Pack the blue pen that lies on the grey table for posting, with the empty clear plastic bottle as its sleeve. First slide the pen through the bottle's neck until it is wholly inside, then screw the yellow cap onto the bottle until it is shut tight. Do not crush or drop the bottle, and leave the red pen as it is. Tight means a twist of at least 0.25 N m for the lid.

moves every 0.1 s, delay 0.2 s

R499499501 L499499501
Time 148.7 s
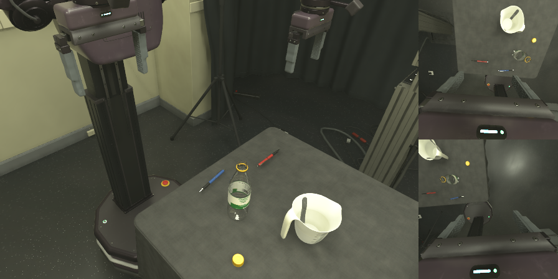C538 R460558369500600500427500431110e386488389 L562578432500600500427500431110e536504501

hold
R498500499500499499500
R498501497500499497500
R497502494501498496500e493501500
R496502491501497494500e489500502
R496503490501496492500e484503500
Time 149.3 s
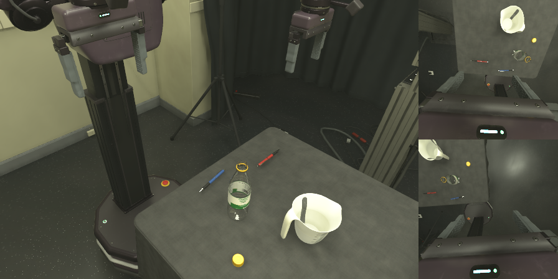C538 R459559369502600500428501431110e385488389 L562578432500600500427500431110e536504501

R496504490502495491500e481505499
R495505490502493489500e478507499
R496506490502492487500e474509499
R498507493503492484500e472512500
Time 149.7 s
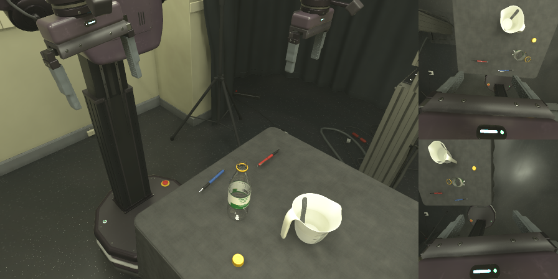C538 R458560364513599503433511426110e377489389 L562578432500600500427500431110e536504501

R500507497503491482500e470516500
R502506501503490480500e469520499
R506505506504489477500e469523499
R510504511503488475500e470528498
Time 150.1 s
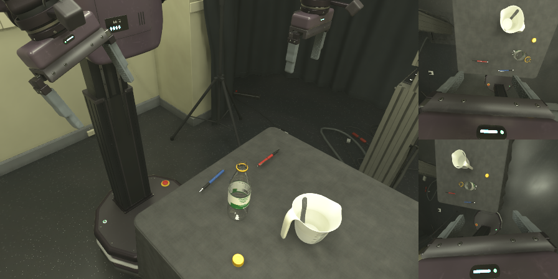C538 R458564360535593510448528419110e363495390 L562578431500600500427500431110e536504501

R513504512501489473500e472533497
R515508509499492472500e474539495
R516515504496497472500e478546493
R519522500494502474500e482550492
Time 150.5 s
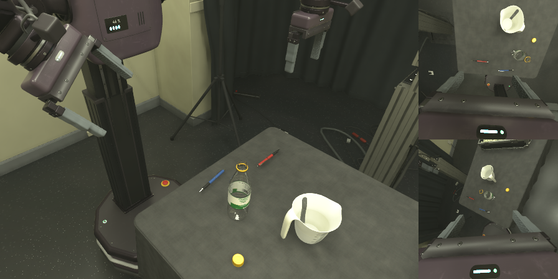C538 R462566364564573522477546414110e348508390 L562578431500600500427500431110e536504501

R522525501494506477500e489553491
R524524507494508479500e495553492
R527521515494509481500e500555493 L500500502
R529518522496510483500e505557494
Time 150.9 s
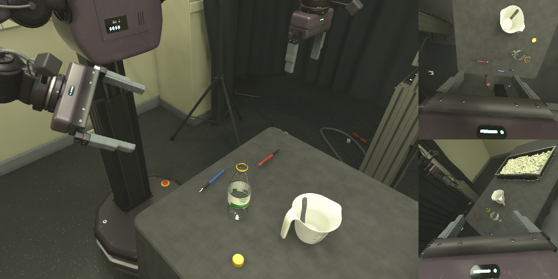C538 R471575364588544517495544410110e341529387 L562578431500600500427500431110e536504501

R529515525497510486500e511557495
R530511526496511490500e517553495
R528511523495512495500e521549496
R526509520493511499500e526543496
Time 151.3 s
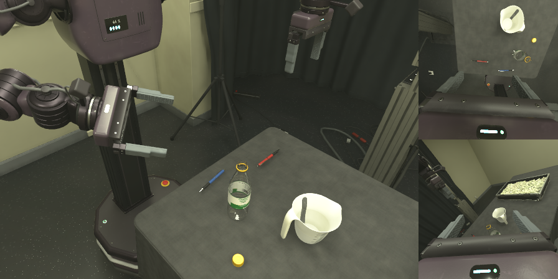C538 R484583372598520502494539408110e342553384 L562578431500600500427500431110e536504501

R524508518492510503500e528536495
R520507518491508506500e529529495
R517507519491506507500e529525496
R515506521492505507500e529523497
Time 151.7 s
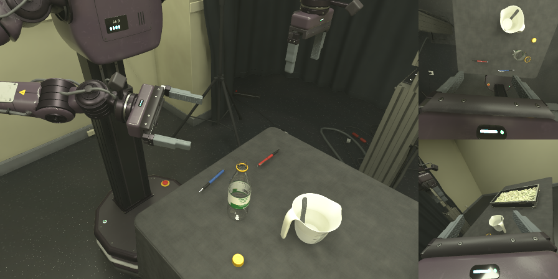C538 R496587380597516483479530407110e353571382 L562578431500600500427500431110e536504501

R512505523493503508500e528519498
R510504523493502508500e526515498
R508503521494501507500e524512498
R506503519495500507500e521509498
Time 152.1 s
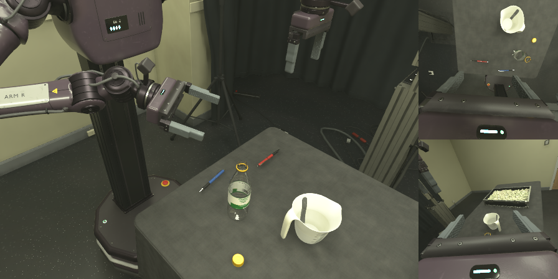C538 R504590389593525474470516406110e365581381 L562578432500600500427500431110e536504501

R503503517495500506500e518507499
R502501514496500504500e515505499
R501500511497500503500
R500500507498500502500
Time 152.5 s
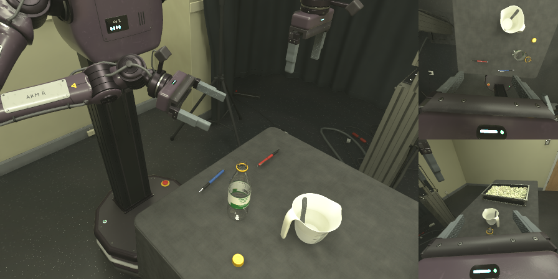C538 R507592397590532470468504405110e374585380 L562578432500600500427500431110e536504501

hold
R499500502
hold
hold
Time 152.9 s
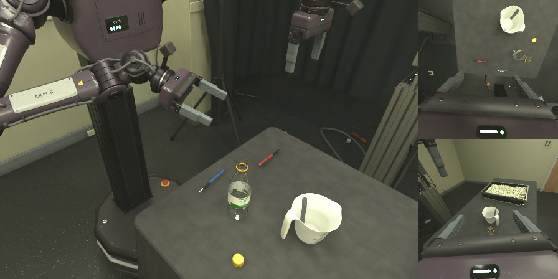C538 R507592400589534469468500405110e377586380 L562578432500600500427500431110e536504501

hold
hold
hold
R498499502
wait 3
R499501501 L499501501
R499505501e500505500 L499505501e500506496
R499510501e501511500 L499510501e499512496
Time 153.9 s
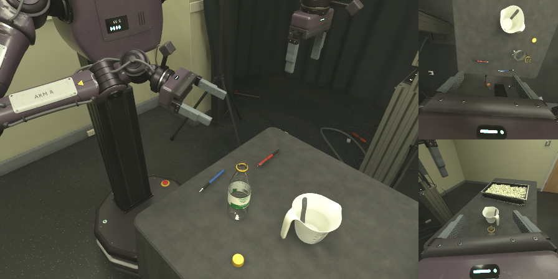C538 R507592401589534470468500405110e377586380 L562578432500600500427500431110e536504501

R499515501e501516500 L498514501e499517496
R499519501e501519500 L499518501e500520497
R499523501e500521501 L499523501e501522497
R499524501e500521501 L499524501e501523497
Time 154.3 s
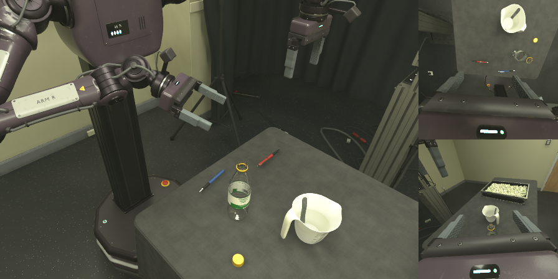C538 R507596401589534470468500405110e377590380 L562583432500600500427500431110e536508501

R499521501e500520500 L498521501e500522497
R499519501e501520500 L498518501e499520497
R499519501e501520500 L499518501e499520496
R499520501e501520500 L499520501e500521496
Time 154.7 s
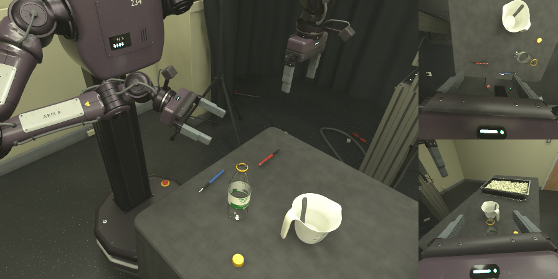C538 R507607401589534470468500405110e377599380 L562593432500600500427500431110e536518501

R499519501e501520500 L499519501e500521496
R499519501e500520500 L499519500e500521497
R499519501e501520500 L499518501e499520497
R499520501e501520500 L498519501e499520497
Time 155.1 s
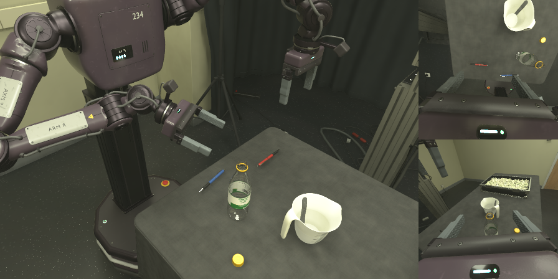C538 R507616401589534470468500405110e377608380 L562602432500600500427500431110e536527501

R499519501e501520500 L498518501e499520496
R499519501e501521500 L499519501e500521496
R499519501e501521500 L499520501e500522497
R499519501e501521500 L499520501e500522497
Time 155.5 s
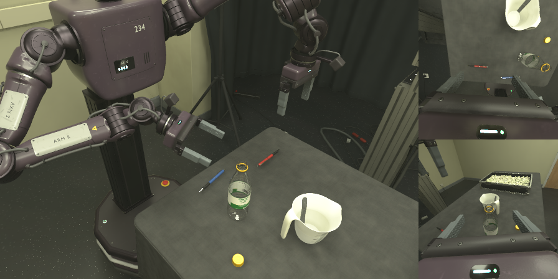C538 R507625401589534470468500405110e377617380 L562611432500600500427500431110e536535501

R499520501e500521500 L499520500e500521496
R499519501e501520500 L499518500e499520496
R499520501e501520500 L499519501e500521497
R499519501e501520500 L499518501e500521497
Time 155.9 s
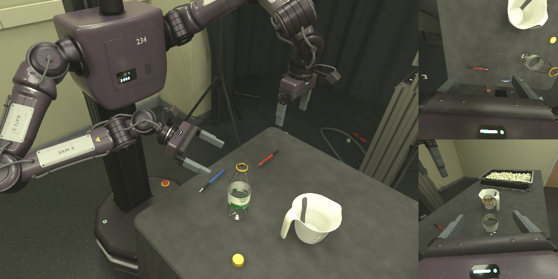C538 R507634401589534470468500405110e377626380 L562620432500600500427500431110e536545501

R499519501e500521500 L499519501e500521497
R499517501e501520500 L499517501e499520497
R499514501e501519499 L499514501e498518497
R500509501e501514499 L499509501e498513496
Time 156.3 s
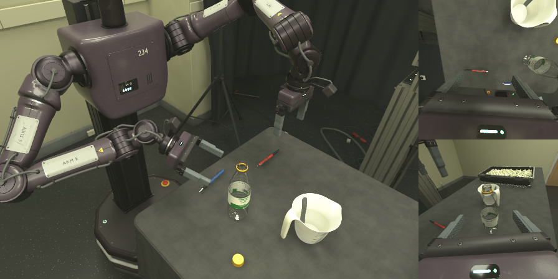C538 R507642401589534470468500405110e377635380 L562629432500600500427500431110e536554501

Re501507500
hold
hold
R499501501
